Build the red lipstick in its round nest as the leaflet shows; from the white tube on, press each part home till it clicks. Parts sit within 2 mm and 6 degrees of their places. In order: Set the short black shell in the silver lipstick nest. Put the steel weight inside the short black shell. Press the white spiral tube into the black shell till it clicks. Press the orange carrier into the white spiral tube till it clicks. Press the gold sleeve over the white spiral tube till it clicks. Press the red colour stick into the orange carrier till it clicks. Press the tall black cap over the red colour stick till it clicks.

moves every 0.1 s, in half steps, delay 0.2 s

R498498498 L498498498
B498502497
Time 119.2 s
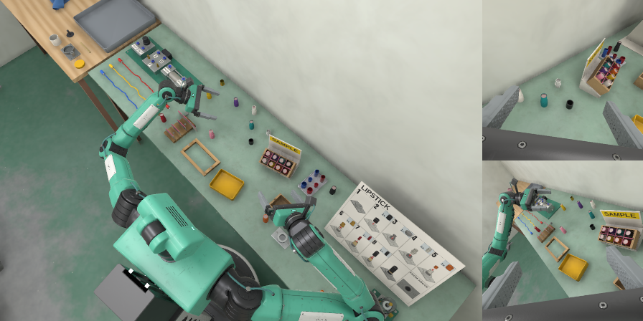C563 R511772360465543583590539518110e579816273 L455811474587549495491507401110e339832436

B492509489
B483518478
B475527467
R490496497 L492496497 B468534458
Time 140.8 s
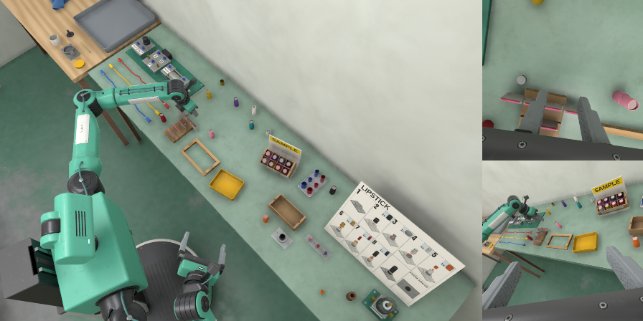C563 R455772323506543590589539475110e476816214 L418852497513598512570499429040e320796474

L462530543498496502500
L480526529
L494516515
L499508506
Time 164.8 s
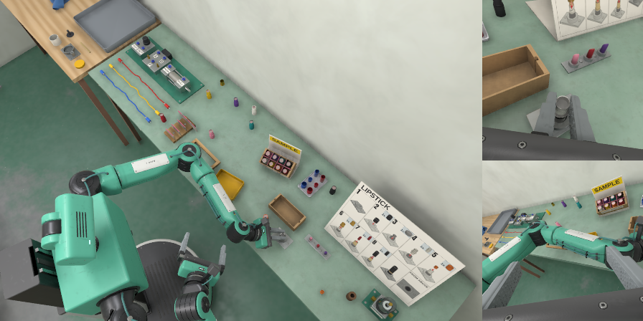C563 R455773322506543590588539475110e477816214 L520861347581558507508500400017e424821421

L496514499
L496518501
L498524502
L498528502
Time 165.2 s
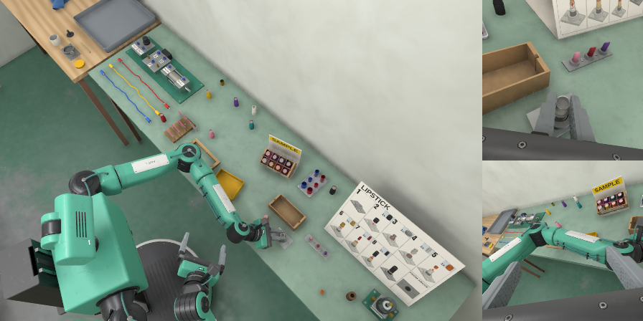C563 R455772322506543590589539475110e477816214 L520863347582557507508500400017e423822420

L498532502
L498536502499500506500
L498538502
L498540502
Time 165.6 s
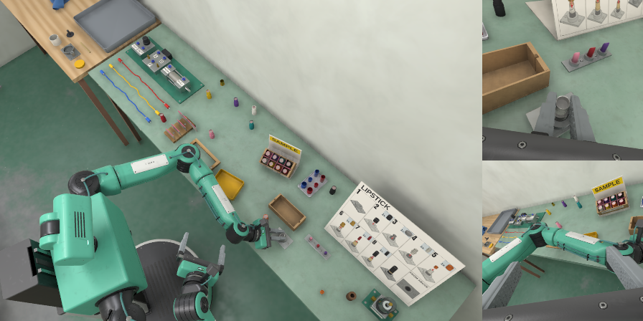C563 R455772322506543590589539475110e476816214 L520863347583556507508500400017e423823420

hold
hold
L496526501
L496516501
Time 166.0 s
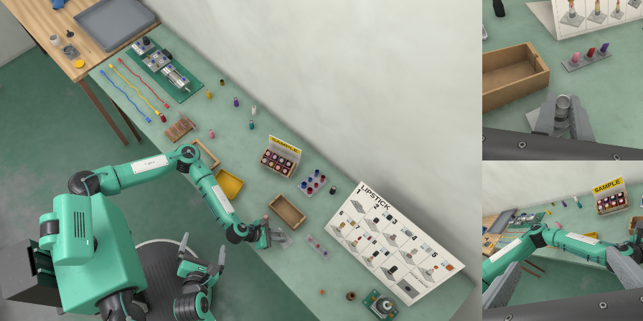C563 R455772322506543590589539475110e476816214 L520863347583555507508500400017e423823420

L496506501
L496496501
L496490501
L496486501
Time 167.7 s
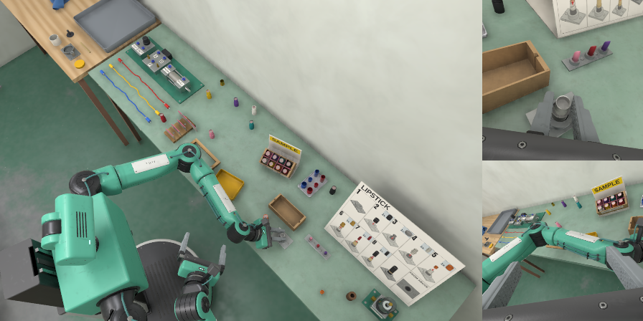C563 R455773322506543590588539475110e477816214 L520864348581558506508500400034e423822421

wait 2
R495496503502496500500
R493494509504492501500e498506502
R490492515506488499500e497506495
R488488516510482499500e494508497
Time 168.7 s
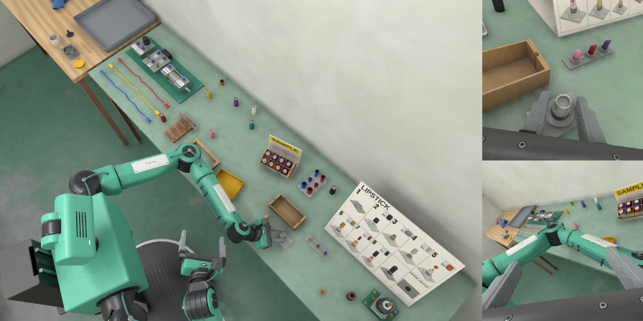C563 R453769326491534594591541494110e476817214 L520864348581559506508500400034e423822421

R514456526538480505500e492520499
R531450525544486504500e490520497
R550446521550492507500e490520497
R574448516551504509500e489522494
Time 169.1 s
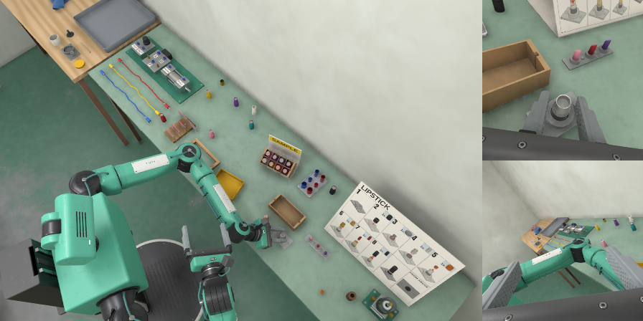C563 R456761332475509596589542520110e475821214 L520864348581559506508500400034e423822421

R603456514553518511500e488526496
R628470508551530513500e488526498
R651490501544542514500e488526500
R667510491536554515500e486524496
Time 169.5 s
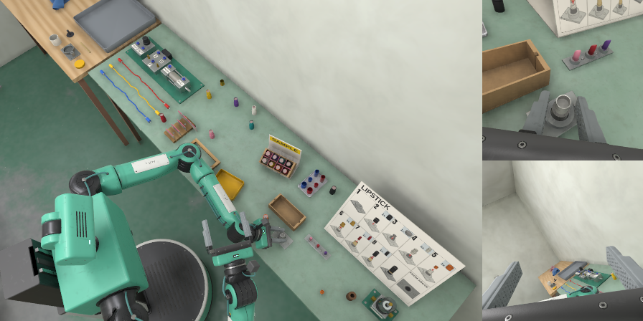C563 R475751335482471594588538529110e473825213 L520864348581559506508500400034e423822421

R669526479528564516500e486524496
R664542466520570517500e486526498
R651556457508570517500e488524500
R640572449495570520500e490522503
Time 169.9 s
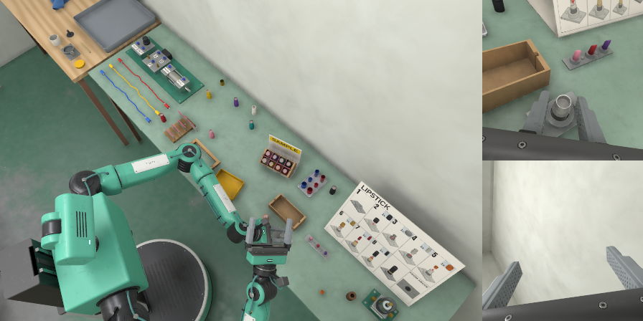C563 R511755332523449583590543501110e470830212 L520864348581559506508500400034e423822421

R627588447485568522500e490522501
R610606447474564527500e492520503
R597626445465558531500e490522503
R578636446459548535500e490520503
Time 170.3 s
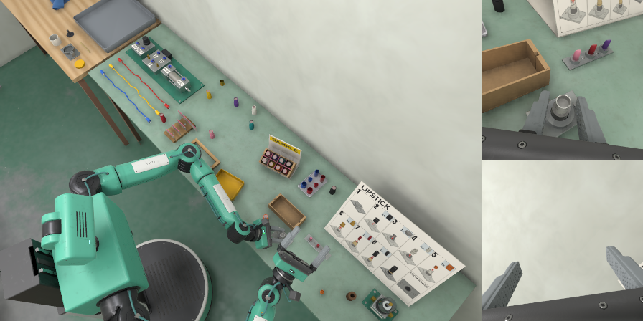C563 R541773320568460562572553456110e467834211 L520864348581559506508500400034e423822421

R558642448452540538500e490518503
R539646449448532539500e492516503
R521640454448524539500e492516503
R504634460450516539500e494514503
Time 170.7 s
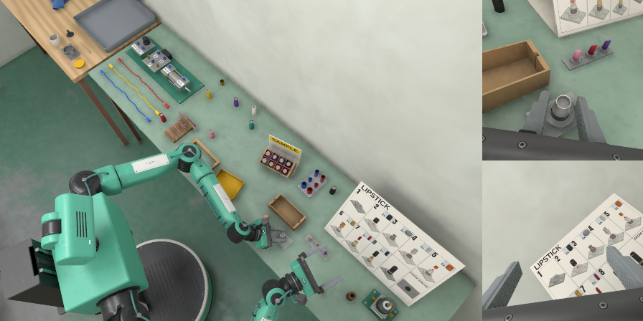C563 R558808307592504539533544416110e464839211 L520864348581559506508500400034e423822421

R493620465455508536500e494512503
R485610466457504534500e494512503
R478592471463500531500e495510503
R475578476468498528500e497508504
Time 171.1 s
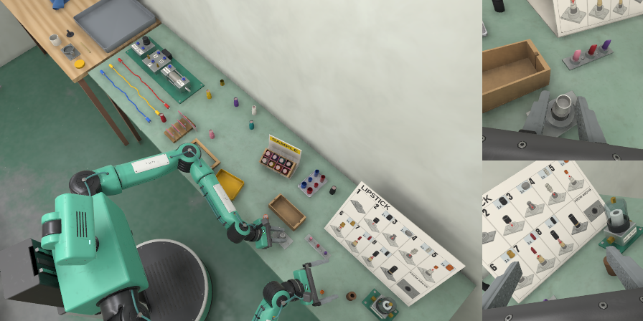C563 R558832299590536525518522404110e462841211 L520864348581559506508500400034e423822421

R476560481475496523500e497508504
R480544485481496520500e499506504
R485528490488498512500e499504504
R492512497493498507500e501502504
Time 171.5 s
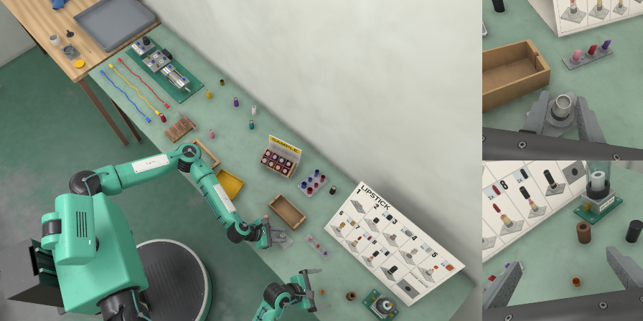C563 R553848294580558517518503402110e461843210 L520864348581559506508500400034e423822421

hold
R498496500500500500500
hold
hold
hold
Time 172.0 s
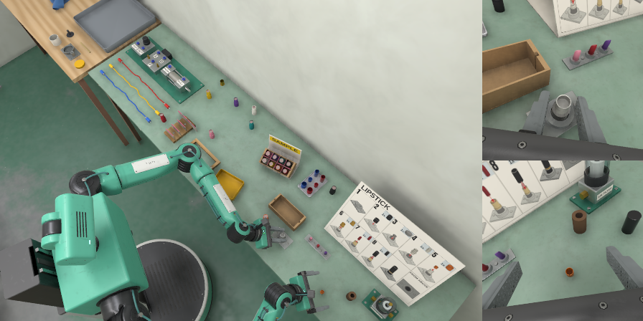C563 R552851293577562515519500402110e460844211 L520864348581559506508500400034e423822421

hold
R496496501
R494494503
hold
R498496502
hold
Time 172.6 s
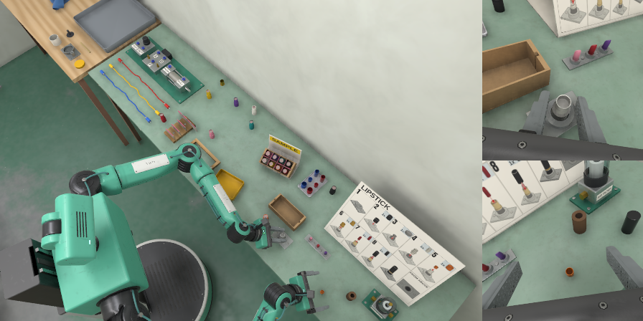C563 R552851293577562515519500402110e460844210 L520864348581559506508500400034e423822421

R498498500500500500460
R500502500500500500460 L492494501
R502508500500500500460 L484486500
R506518501500500500460 L472474510
R510530501500500500474 L462462529500500500512
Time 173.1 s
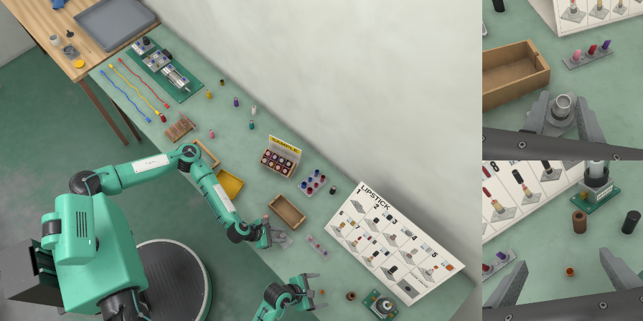C563 R552851293577562515519500402082e460844211 L519863348581559506508500400034e423822421

R510536501 L456458556500496500500
R510538501 L459458579500492502500
R508540499 L461460593500488502500
R504540501 L462464600500486502500
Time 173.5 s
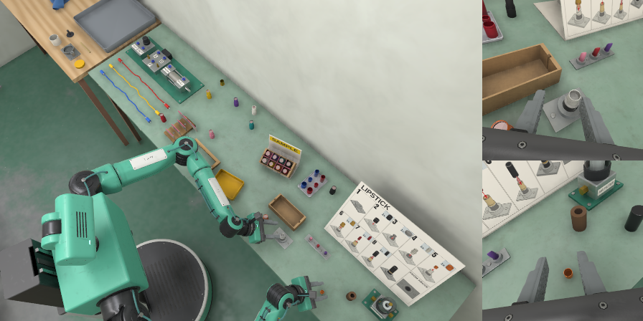C563 R555857293577562515519500402038e460845211 L512857354581559507509500400046e420819429

R500538500 L464468598500486502500
R500538500 L465468602500484502500
R500532500 L465470602499482504500
R498524500 L465472604499482504500
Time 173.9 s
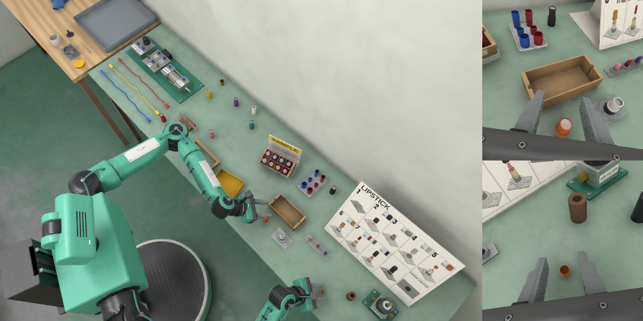C563 R556867293577562515519500402038e458848212 L505849374579560514518500402046e410814443

R496514499 L467474604499480504500
R496506501 L467476606499478504500
L467480604498480502500
L467482604498478502500e444482539
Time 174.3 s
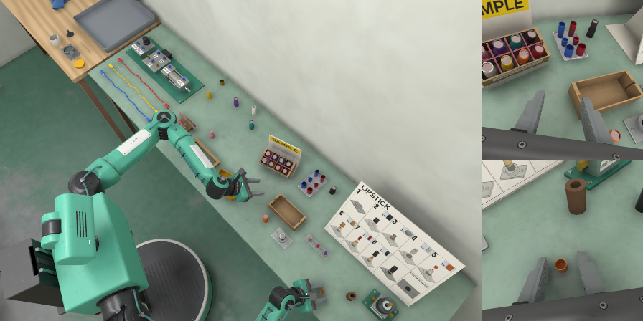C563 R556872293577562515519500402038e457850212 L498843397574562525532500405046e398810455

L467484608499476504500e447478535
L467486606499478504500
L465490604497478504500
L465490608497476504500
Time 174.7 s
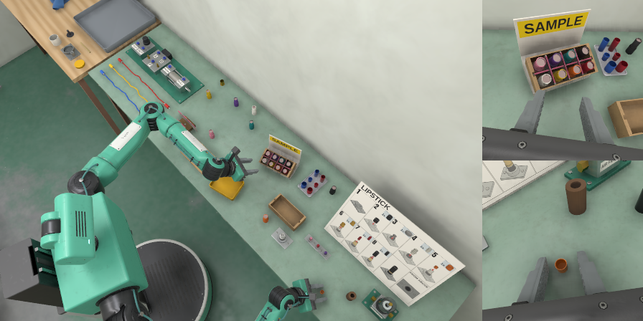C563 R556872293578561515519500402038e457850212 L491839420568564536547500412046e386805464

L467492606497476504500
L467494606497476504500
L465498604497476504500
L465502604497476504500
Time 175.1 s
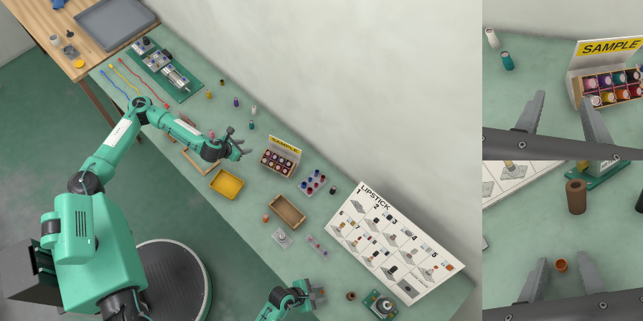C563 R556872293578561515519500402038e457850212 L483838445558567546563500422046e371803470

L465504604497476504500
L465506606498476502500
L465508604498476502500e471494508
L465510604498476502500e475492507
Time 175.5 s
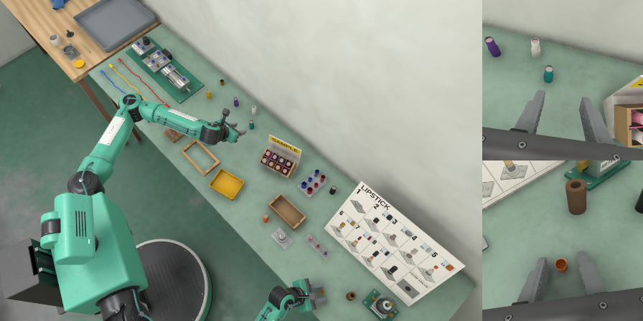C563 R556872293578561515519500402038e457850212 L477838465549569553574500433046e365802472

L467512602496478501500
L465514604496478501500
L466516600498478502500
L466518600498480502500
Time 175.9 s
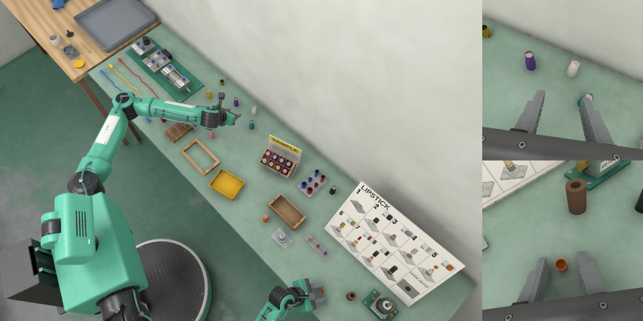C563 R556872293578561515519500402038e457850212 L470841488538571559585499447046e358801474

L468520600498480502500
L468522599498482502500
L468522599498482502500
L468524599498484500500
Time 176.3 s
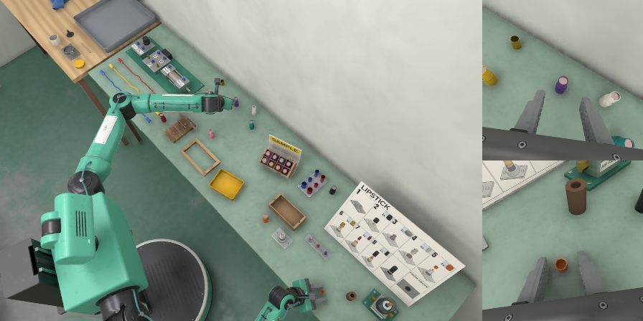C563 R556872293578561514519499402038e457850212 L462846513526573563593500462046e355803474

L470526597498484500500e517502496
Re499510510 L470528597498486502500
L473526589498488500500
L476528582500490500500
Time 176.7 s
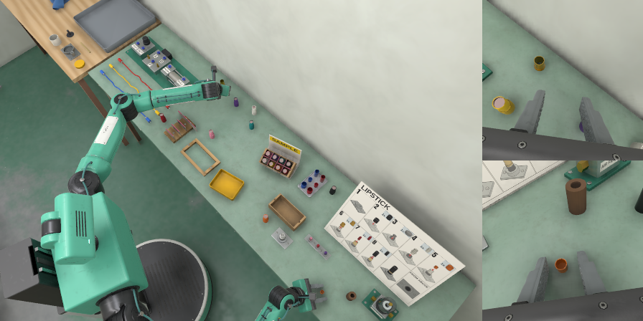C563 R556872293578561514519499402038e457850212 L456851532518575564596500473046e356804474

L483524564500494500500
L492520545500496500500
L496512528
L498506512
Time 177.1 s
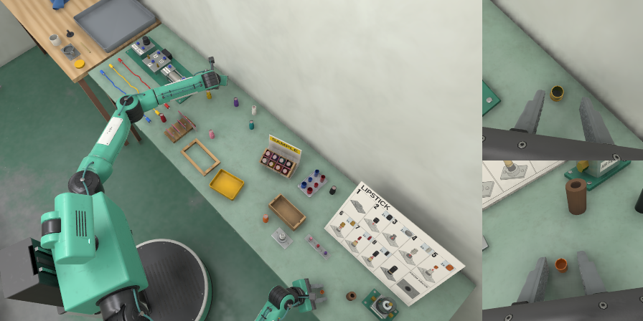C563 R556872293578561514519499402038e456851212 L451858550513576564598500480046e361806473

L500500502
hold
hold
hold
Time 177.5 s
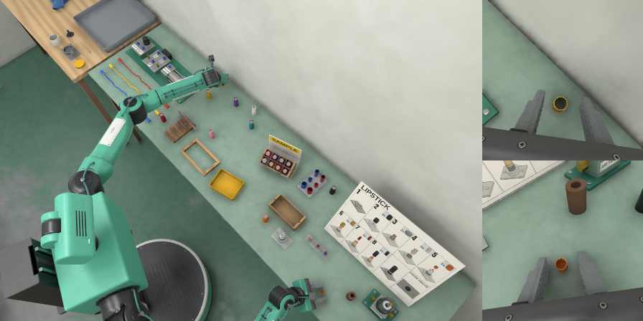C563 R556872293578561514519499402038e456851212 L451860554513576564598500481046e364807472

hold
L499498496
hold
L501498496
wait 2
R498502500
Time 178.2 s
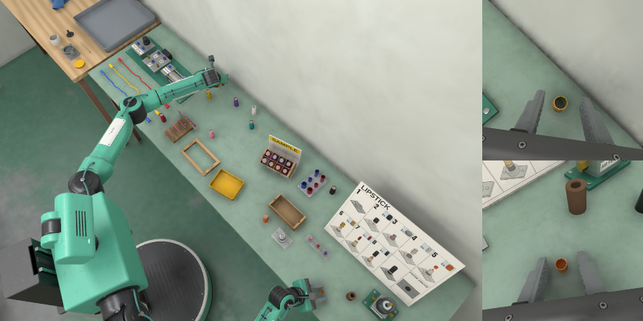C563 R556872293578561514519499402038e456851212 L451860554513576564598500481046e364807472

R498492500
R498480502
R498480500
hold
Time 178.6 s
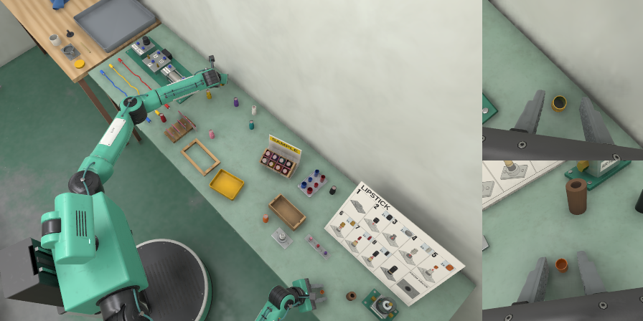C563 R556871293577562515519500402038e456850212 L451860554513576564598500481046e364807472

R498498498
R500498500500500500462
hold
R498498498
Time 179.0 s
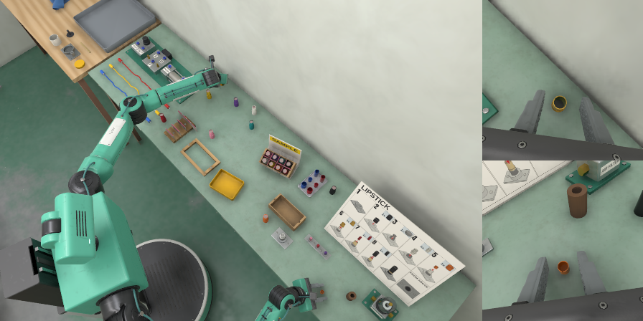C563 R556870293577562515519500402034e457850212 L451860554513576564598500481046e364807472

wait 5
R498500498
hold
hold
R500490498
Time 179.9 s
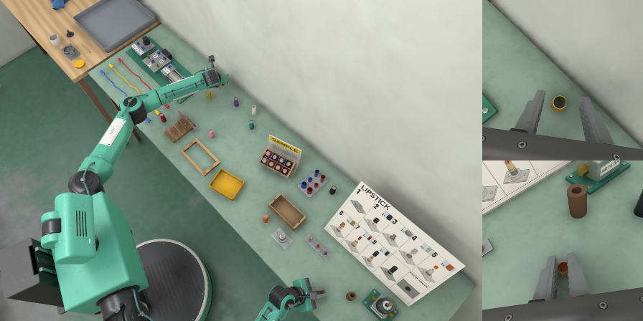C563 R556869293577562515519500402013e457849212 L451860554513576564598500481046e364807472

R496478501
R482460516
R463450531500496498500
R442454552500490500500
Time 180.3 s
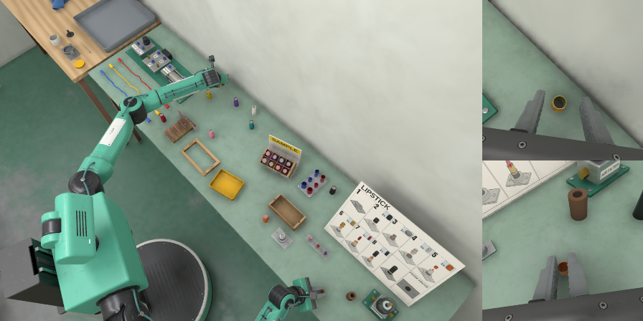C563 R555865294577562515519500402013e458848212 L451860554513576564598500481046e364807472

R428466567500484500500
R421476572500480500500e503514523
R419478573500478500500
R419480575500476500500
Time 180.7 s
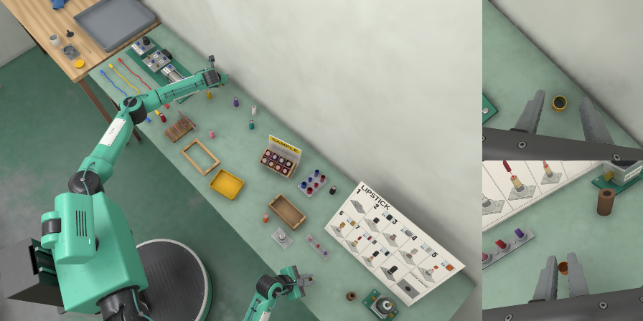C563 R543858305576562521527500404013e459848214 L451860554513576564598500481046e364807472

R421480576500474500500
R418480577500476500500e509516536
R421482574500478500500e510520544
R427484571500482500500e511520548
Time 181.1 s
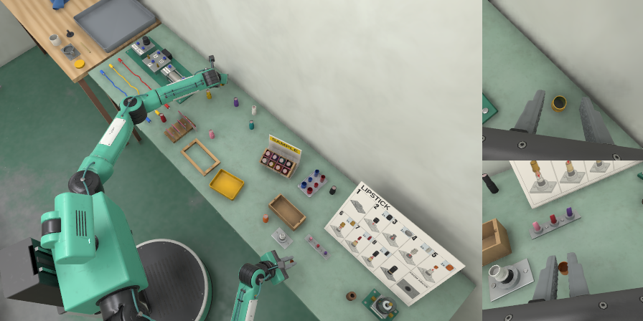C563 R526854322571562534544499410013e461851219 L451860554513576564598500481046e364807472

R441486562502486500500e511516548
R461494551502492500500e508514546
R481500536500496500500e507512537 L498496498
R495502520
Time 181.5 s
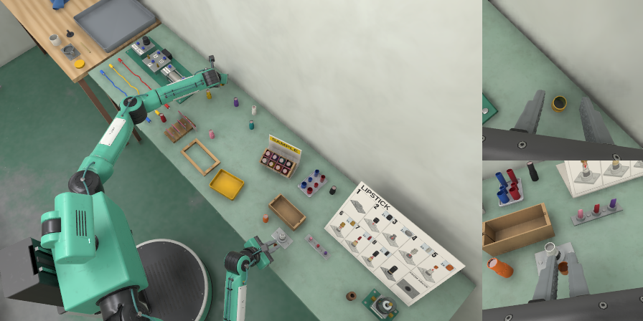C563 R512851337566562543554500416013e463855229 L451860554513576564598500481046e364807472

R501502508
R502502500
R500500498
hold
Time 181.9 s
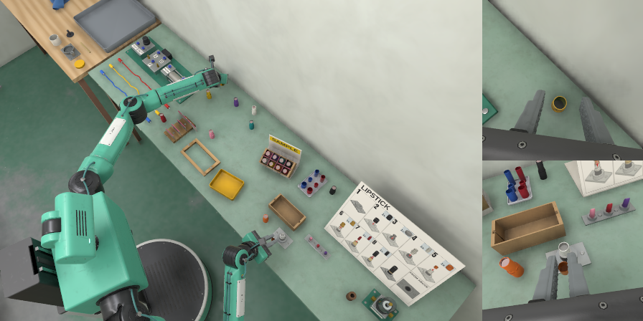C563 R511852342566562543555499417013e464856234 L451860554513576564598500481046e364807472

hold
hold
hold
R499498496
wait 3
R504498501
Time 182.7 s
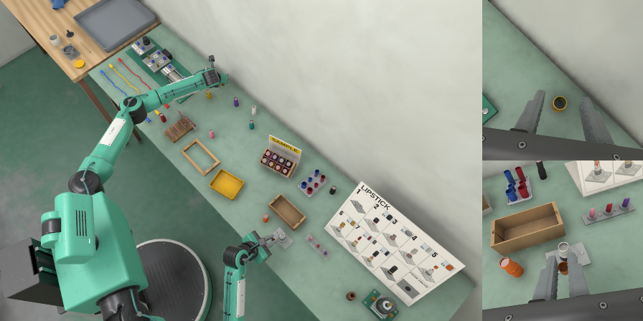C563 R511852341566562543555500417013e464856234 L451860554513576564598500481046e364807472

R510498503
R517500508
R520500513
R524502515
R524504515
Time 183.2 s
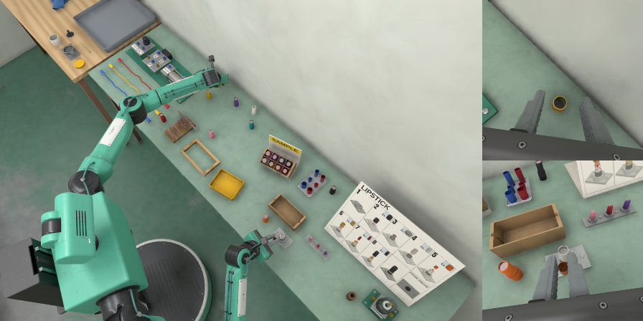C563 R513852343566562543555500417013e464856235 L451860554513576564598500481046e364807472

R523508511
R519508509
R513508508
R509506505
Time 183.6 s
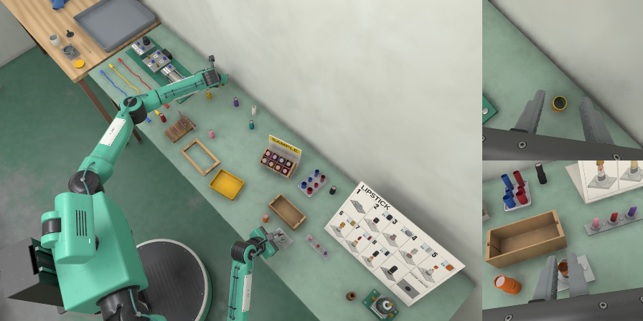C563 R518853346566562543555499417013e466856238 L451860554513576564598500481046e364807472

hold
R502500498
R500502498
R498506498
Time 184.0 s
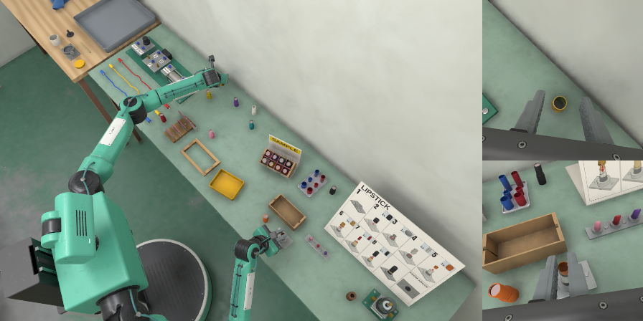C563 R521855348566562543555499417013e466856240 L451860554513576564598500481046e364807472

R498508498
R498508498
R498508498
R498508498
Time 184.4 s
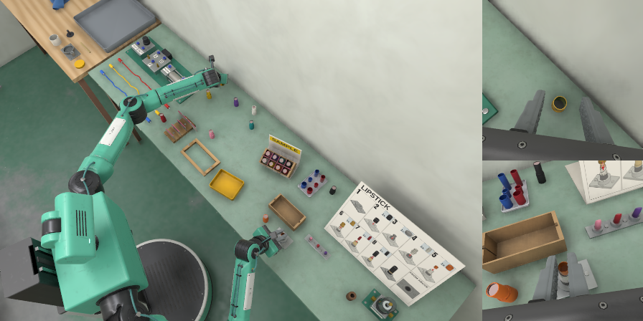C563 R521856348566562543555499417013e466856239 L451860554513576564598500481046e364807472

hold
hold
hold
R500506498e494508503
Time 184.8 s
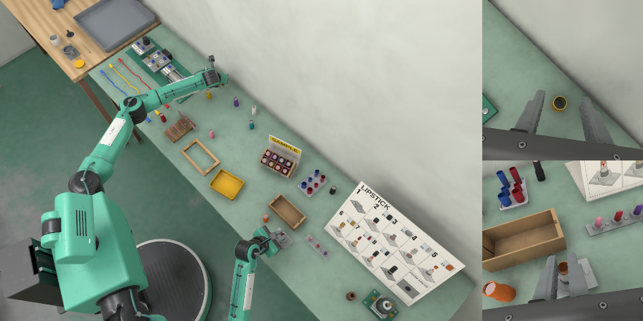C563 R521858348566562543555499417013e465857239 L451860554513576564598500481046e364807472

R500512498
R499518496
R501524496
R500528498
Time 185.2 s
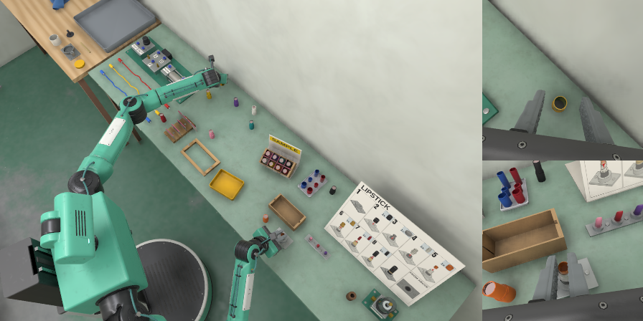C563 R520858348566561544555500417013e464857239 L451860554513576564598500481046e364807472

R500534498
R500536498
R501538496
R500540498
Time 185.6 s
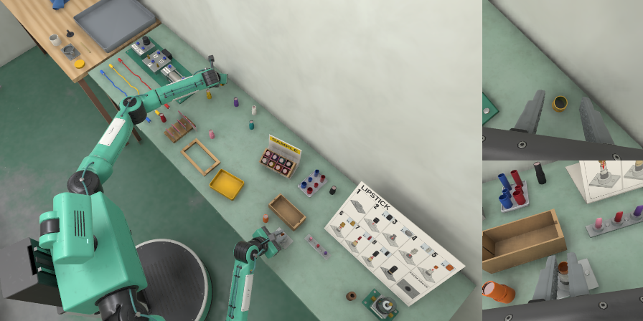C563 R520858348568559544555499417013e463858238 L451860554513576564598500481046e365807472

R500538498
hold
hold
R501526496
